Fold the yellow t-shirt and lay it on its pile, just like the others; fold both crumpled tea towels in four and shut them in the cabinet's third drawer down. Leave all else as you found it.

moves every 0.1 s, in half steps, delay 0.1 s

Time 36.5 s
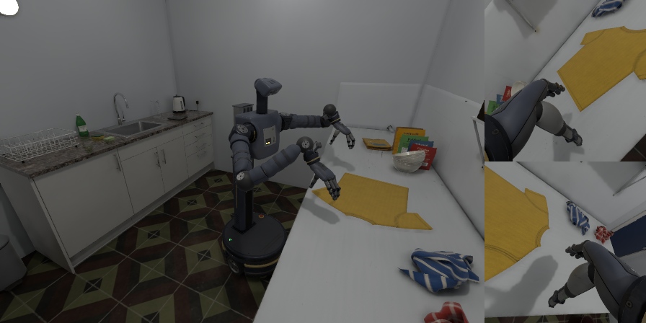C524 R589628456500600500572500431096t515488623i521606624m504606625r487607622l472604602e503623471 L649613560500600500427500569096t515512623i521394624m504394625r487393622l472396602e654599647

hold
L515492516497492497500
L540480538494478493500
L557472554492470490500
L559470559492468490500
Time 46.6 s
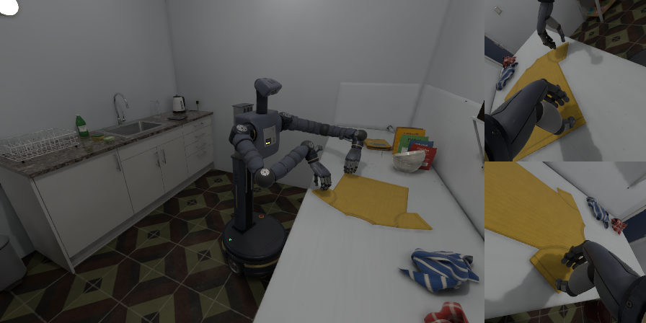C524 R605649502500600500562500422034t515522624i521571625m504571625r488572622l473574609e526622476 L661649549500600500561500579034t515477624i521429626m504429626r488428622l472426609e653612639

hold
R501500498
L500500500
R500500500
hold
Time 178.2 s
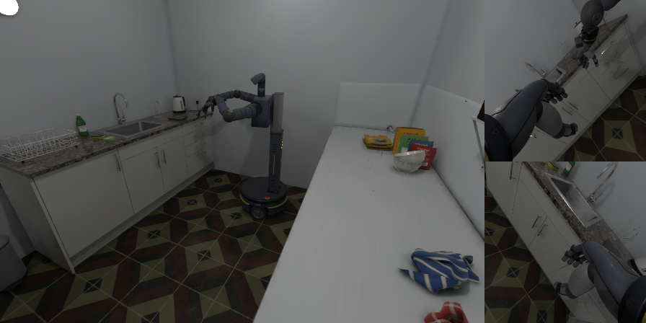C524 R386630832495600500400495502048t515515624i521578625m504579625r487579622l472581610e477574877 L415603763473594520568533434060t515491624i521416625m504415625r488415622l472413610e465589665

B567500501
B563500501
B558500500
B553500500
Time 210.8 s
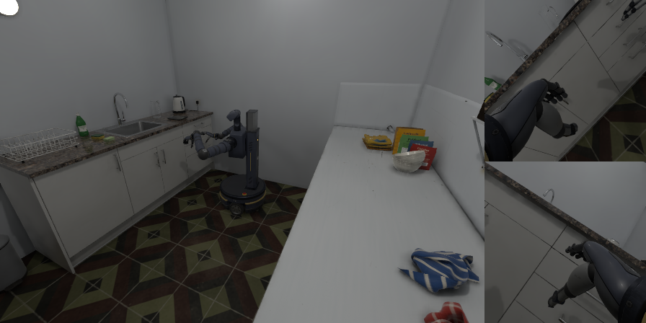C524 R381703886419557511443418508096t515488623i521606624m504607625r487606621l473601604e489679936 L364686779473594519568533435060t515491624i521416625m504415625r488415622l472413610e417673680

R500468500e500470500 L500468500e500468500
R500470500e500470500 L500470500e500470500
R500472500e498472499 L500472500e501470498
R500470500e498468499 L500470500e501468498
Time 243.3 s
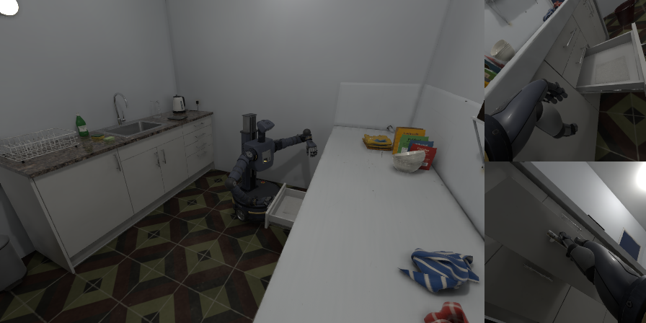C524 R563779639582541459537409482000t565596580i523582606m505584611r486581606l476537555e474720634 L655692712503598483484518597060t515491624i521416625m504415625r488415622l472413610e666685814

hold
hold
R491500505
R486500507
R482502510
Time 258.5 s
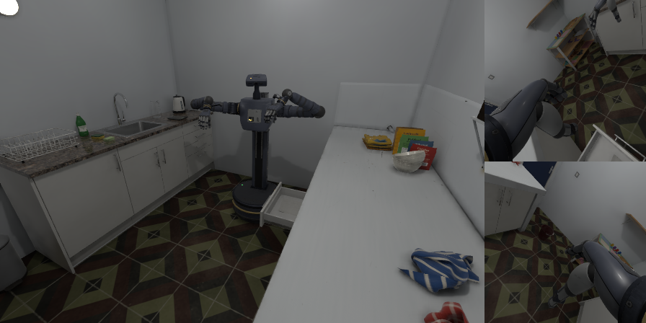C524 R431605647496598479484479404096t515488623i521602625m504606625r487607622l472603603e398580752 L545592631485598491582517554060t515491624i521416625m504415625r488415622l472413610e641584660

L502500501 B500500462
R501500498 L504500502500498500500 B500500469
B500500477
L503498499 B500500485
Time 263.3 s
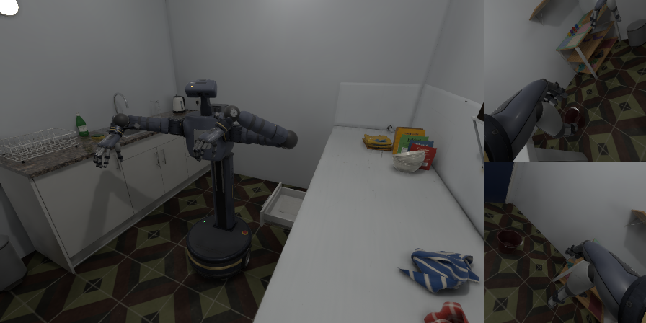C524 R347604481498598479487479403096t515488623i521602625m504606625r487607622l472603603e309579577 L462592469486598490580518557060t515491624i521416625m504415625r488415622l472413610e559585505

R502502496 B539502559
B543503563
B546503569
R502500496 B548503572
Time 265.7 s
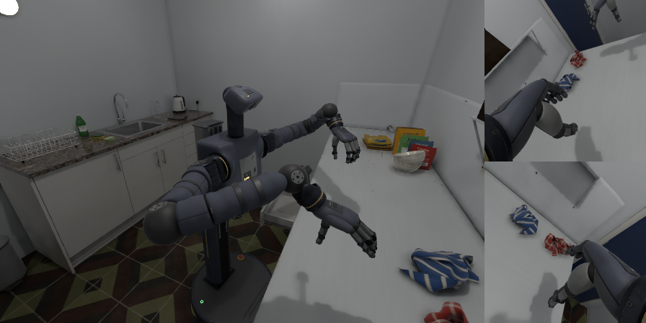C524 R572605357519598493592479466096t515488623i521602625m504606625r487607622l472603603e468579343 L609592465506598484463517591060t515491624i521416625m504415625r488415622l472413610e598585568

B524502531
B520502525
R498500499 L498500499 B515501518
B511501513
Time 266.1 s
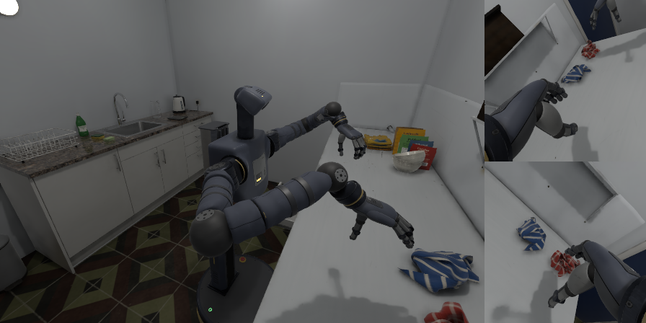C524 R591605361520598495594479474096t515488623i521602625m504606625r487607622l472603603e485579338 L618592472508598484455517587060t515491624i521416625m504415625r488415622l472413610e597585573

R494498499500502500500 L496498498 B507501509
hold
hold
hold
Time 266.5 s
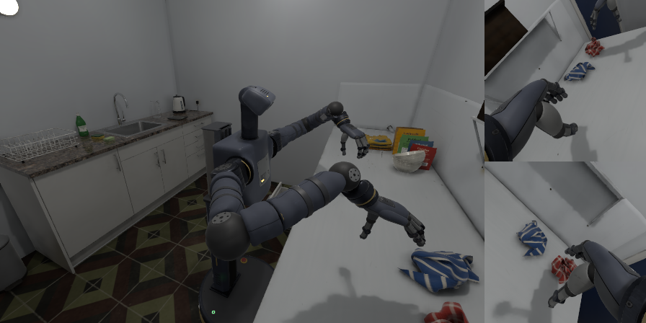C524 R596605361520598495595480476096t515488623i521602625m504606625r487607622l472603603e491579336 L622592473508598485453517586060t515491624i521416625m504415625r488415622l472413610e598585573

R498500499
L500500500
hold
hold
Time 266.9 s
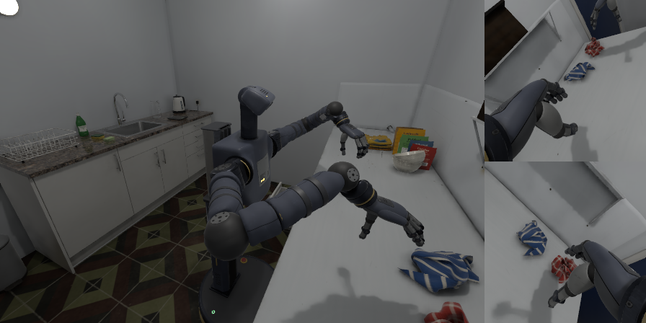C524 R596605362520598495595480476096t515488623i521602625m504606625r487607622l472603603e491579336 L621592474508598485452517586060t515491624i521416625m504415625r488415622l472413610e598585574

hold
hold
hold
R532518512501504503500t500507501i500497500m500494500r500495500l500496502 B500500500
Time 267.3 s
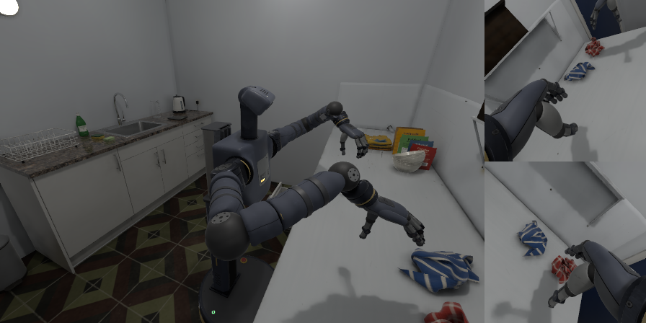C524 R596605362520598495595480476096t515488623i521602625m504606625r487607622l472603603e492579336 L621592474508598485452517586060t515491624i521416625m504415625r488415622l472413610e598584574

R564538524502508505500t500514501i500490500m500488500r500488500l500490505
R577550533503510508500t500515501m500488500r500488500l500490505
R576552532503510508500i500494499m500488500r500488500l500489503
R570554529503510508500i500493499m500488500r500488500l500489502
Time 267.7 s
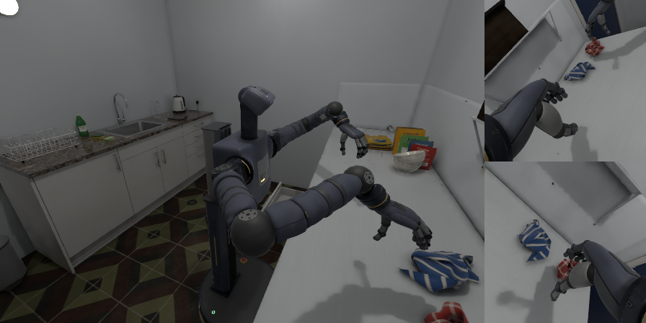C524 R609613367515599496594484470078t515500624i521592626m504594625r488595622l472592608e504579338 L621592474508598485452517586060t515491624i521416625m504415625r488415622l472413610e598584574

R565558525501510507500i500490499m500488500r500488500l500487501
R562562523502510505500t500501498i500490500m500488500r500488500l500488500e571512528
R559566524502508505500t500509499i500488500m500488500r500488500l500490500e566516530
R556570523501508507500t500512500i500488500m500489500r500489500l500497500e566520534
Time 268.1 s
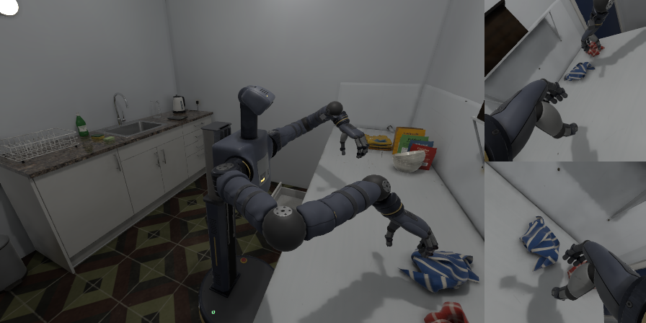C524 R625627373509600497592491463057t515507624i521580626m504577625r488578622l472575609e526583345 L621592474509598485452517586060t515491624i521416625m504415625r488415622l472413610e598584574

R550576520503510508500t500512500i500495500m500495500r500495500l500498500
R544578515504510506500t500512500i500495500m500497500r500497500
R534576513502510505500t500508499i500495499m500497499
R519548506t500501500i500497500m500499500
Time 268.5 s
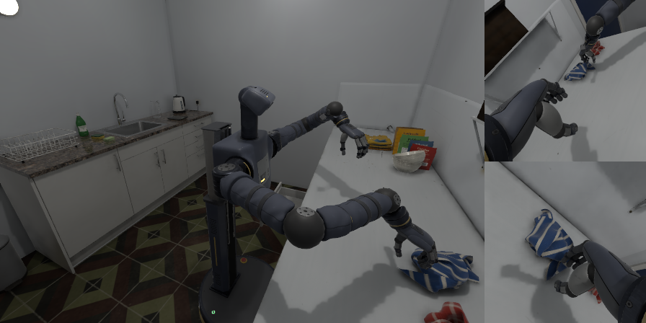C524 R634644377502600499590497456034t515521624i521571625m504571625r488572622l472573609e537590352 L621592474508598485452517586060t515491624i521416625m504415625r488415622l472413610e598585574

Rt500504500i500497500m500499500r500499500
Rt501517496i500492498m500496499
R497498501t500504500i500498500m500499500
Rt500497501i500503501m500501501
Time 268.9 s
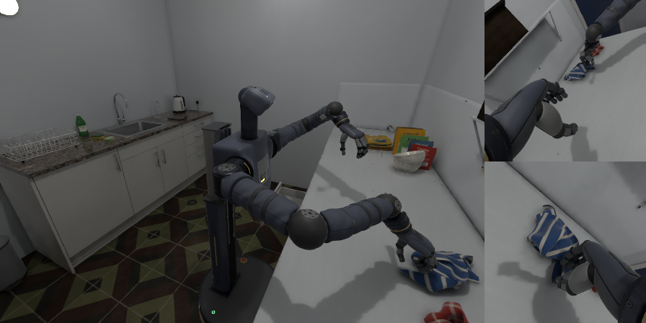C524 R635646377503600499589497455019t516532622i521564624m504568624r488571622l472573609e538591353 L621592474508598485452517586060t515491624i521416625m504415625r488415622l472413610e598585574

Rm500503501
R500504500
R500514500i500501500
R502522501
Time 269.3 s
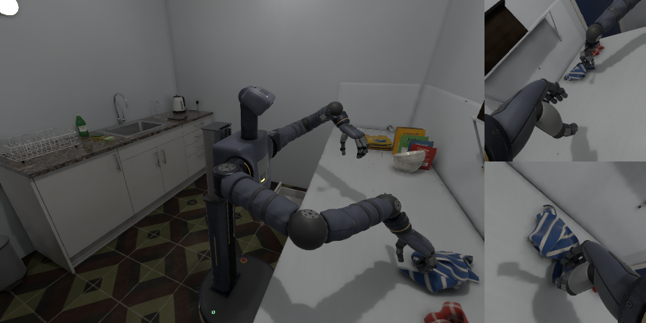C524 R635648377503600499589497455032t515524625i521570626m504570625r488571622l472573609e538592353 L621592474508598485452517586060t515491624i521416625m504415625r488415622l472413610e598585574

R504522502
R504522502
R502524501
R502518501e504500502
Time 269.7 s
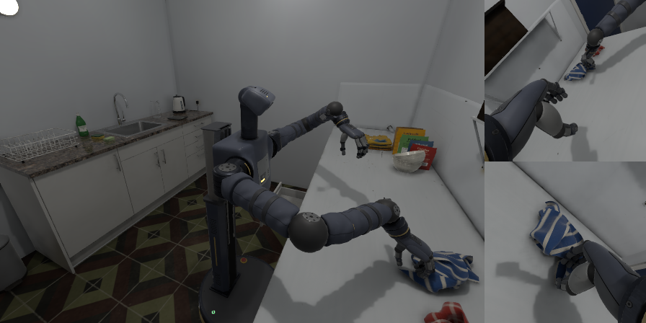C524 R635653377502600499590497456032t515523625i521570626m504570625r488571622l472573609e539595354 L621592474508598485452517586060t515491624i521416625m504415625r488415622l472413610e598585574

Re504496502 Le500498500
hold
hold
R498502499
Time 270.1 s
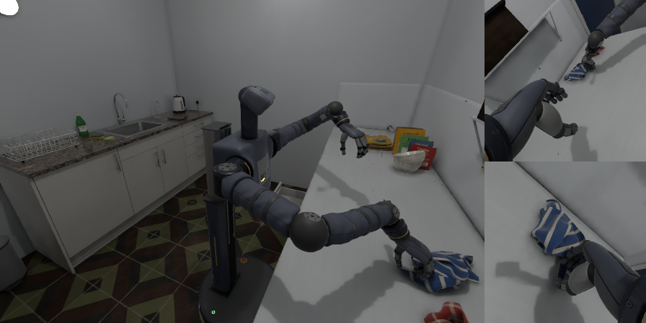C524 R636654377503600499589497455032t515523625i521570626m504570625r488571622l472573609e540594354 L621592474508598485452517586060t515491624i521416625m504415625r488415622l472413610e598584574

hold
hold
R500502500
R500506500
R500510500
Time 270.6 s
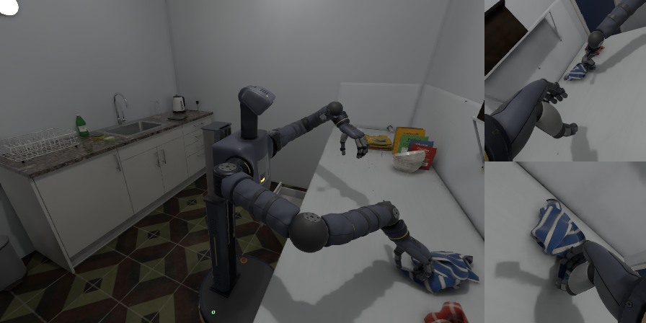C524 R636654377503600499589497455032t515523625i521570626m504570625r488571622l472573609e539594354 L621592474508598485452517586060t515491624i521416625m504415625r488415622l472413610e598584574

R500510500
R500510500
R500508500
R500506500
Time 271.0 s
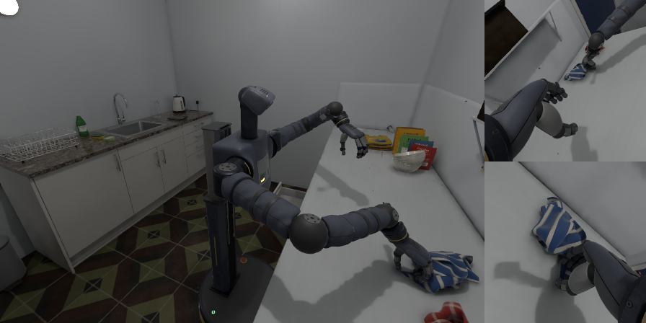C524 R636656377503600499589497455032t515523625i521570626m504570625r488571622l472573609e540595354 L621592474508598485452518586060t515491624i521416625m504415625r488415622l472413610e598584574

hold
hold
Rt500505500i500495500m500496500r500496500l500496500
R501506498t500506500i500494500m500495500r500495500l500495500
R503506497i500494500m500495500r500495500l500495500
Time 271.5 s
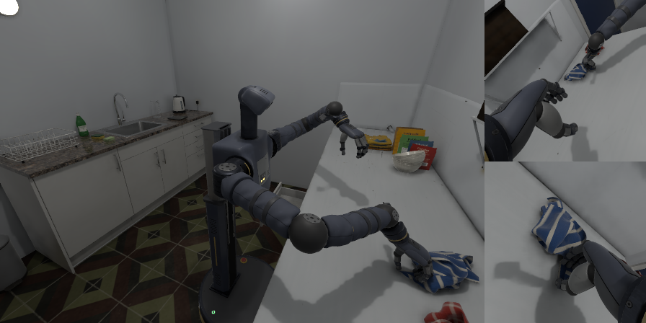C524 R636656377503600499589497455029t515525625i521568626m504569625r488569622l472571609e540595354 L621592474508598485452518586060t515491624i521416625m504415625r488415622l472413610e598584574

Rt500505500i500493500m500495500r500495500l500495500
R503506499t500505500i500494500m500495500r500495500l500494500
R503506497t501505500i500493500m500495500r500495500l500494500
R503508497t501506500i500493500m500495500r500495500l500494500
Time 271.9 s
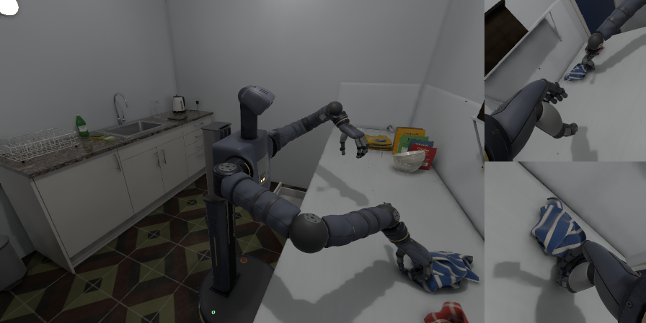C524 R637656377503600499590497456014t514531625i521559626m504561625r488562622l472563609e540596355 L621592474508598485452518586060t515491624i521416625m504415625r488415622l472413610e598584574

R503508497t501506500i500493500m500495500r500495500l500494500
R503508497t500506500i500493499m500495500r500495500l501494500
Rt500506499i500492498m500495500r500495500l501494500
R501508498t500506499m500495500r500494500l500494500
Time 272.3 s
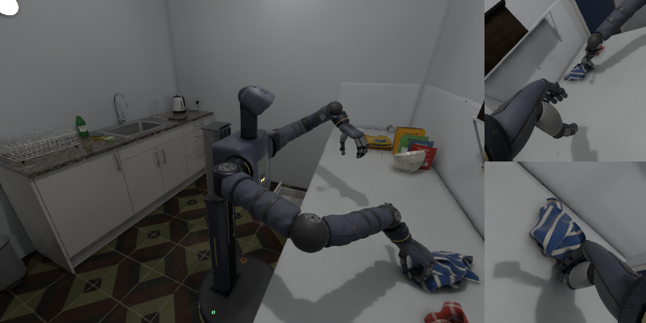C524 R637656377503600499590497456003t515536625i521552626m504556625r488556622l472557610e541596355 L621592474509598485452518586060t515491624i521416625m504415625r488415622l472413610e598584574

Rt501507500m500495500r500494500l500494500
Rt501502500m500495500r500494500l500495500
Rm500494500r500495500
Rt501506498i499498499m500498499
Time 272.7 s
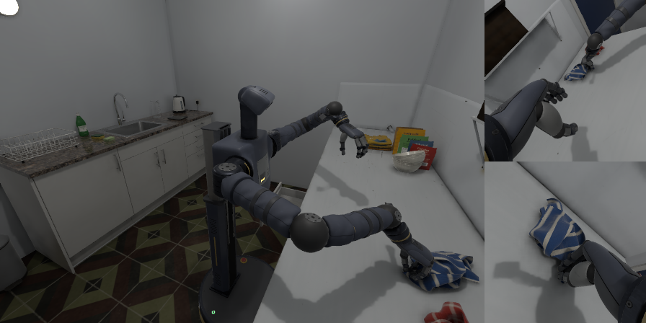C524 R638656377503600499590497456000t515536626i522551626m504551626r487549622l472550610e541596355 L621592474509598485452518586060t515491624i521416625m504415625r488415622l472413610e598584574

Rt502521493i499491497m500496498
Rt504536484i498484492m501493495
Rt506544476i497477489m501490494
Ri497477488
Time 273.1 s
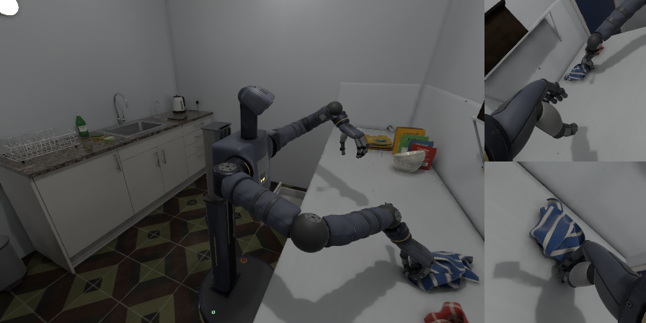C524 R637656377503600499590497456000t513540625i521551626m504552625r488547622l472549610e541596355 L621592474508598485452518586060t515491624i521416625m504415625r488415622l472413610e598584574

R499506497m501488494
R498498499
R496490498
R496484498
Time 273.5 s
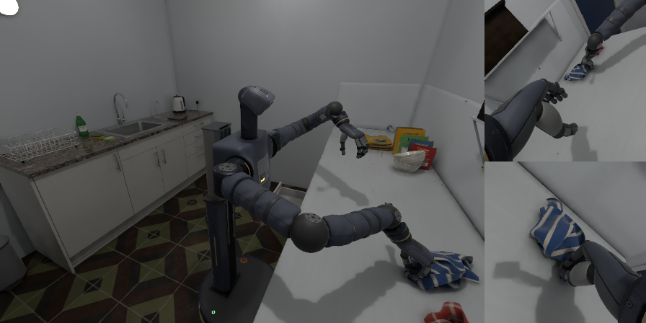C524 R637655377503600499590497456000t513546623i521545624m502555627r488547622l472549610e540595355 L621592474508598485452517586060t515491624i521416625m504415625r488415622l472413610e598584574

R496480500t507534479i498483491
R496480500m503484492
R497480501
R497482501
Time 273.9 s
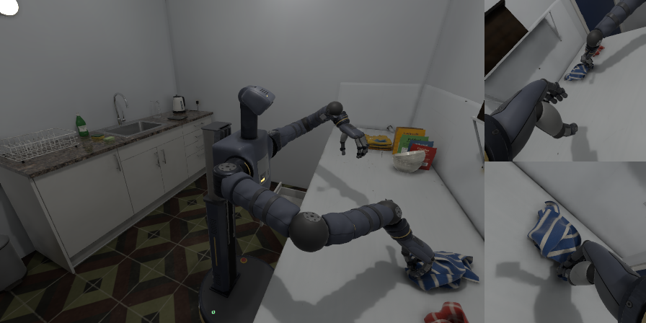C524 R636651377503600499589497455000t512548622i521546624m502556627r488547622l472549610e540594354 L621592474508598485452517586060t515491624i521416625m504415625r488415622l472413610e598584574

R497482501
R496480500
R496478500
R493470501499500497500e492480494
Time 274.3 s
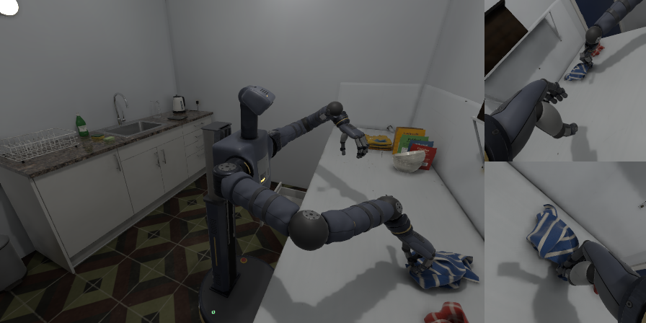C524 R636647377503600499590497456000t512548622i521546624m502556627r488547622l472549610e539592354 L621592474508598485452517586060t515491624i521416625m504415625r488415622l472413610e598584574

R491460500498500495500e492472494
R490454502496500494500e490474493
R489454504496500494500
R490452502496500494500
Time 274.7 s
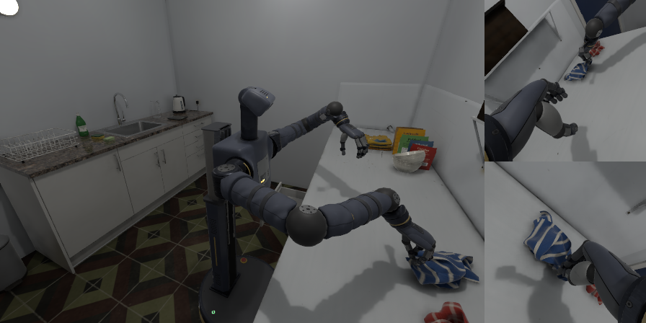C524 R634638377507600496589492456000t512548622i521546624m502556627r488547622l472549610e536586352 L621592474508598485452518586060t515491624i521416625m504415625r488415622l472413610e598585574

R488454501498500495500
R490454502498500495500
R490458502496500494500i498482490
R493474501
